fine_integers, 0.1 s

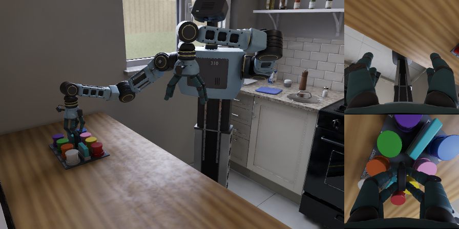R 390 -591 105, 0 0 -100, -100 -6 0, 11, tips 19 -13 130, 19 14 130, -19 13 130, -19 -13 130. L 485 19 378, 0 0 -100, 0 -100 0, 112, tips 19 66 131, 19 -66 131, -19 -66 131, -19 66 131. Base. Camera 1331 300 648, -87 -34 -35, -37 93 0
39000,-59072,10468,-22904,21488,-8,1071,1886,-1262,12973,1857,1429,13020,-1857,1333,13041,-1857,-1344,13006,48501,1915,37803,-31397,-4,21,11170,1856,6610,13104,1857,-6607,13105,-1857,-6607,13105,-1857,6613,13102,0,0,0

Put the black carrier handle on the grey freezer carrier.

39044,-59054,10509,-22938,21515,-38,20,1886,-712,12723,1857,381,12521,-1857,285,12491,-1857,-344,12506,48523,1868,37783,-31390,-4,24,11170,1856,6610,13104,1857,-6607,13105,-1857,-6607,13105,-1857,6614,13102,5,8,-4
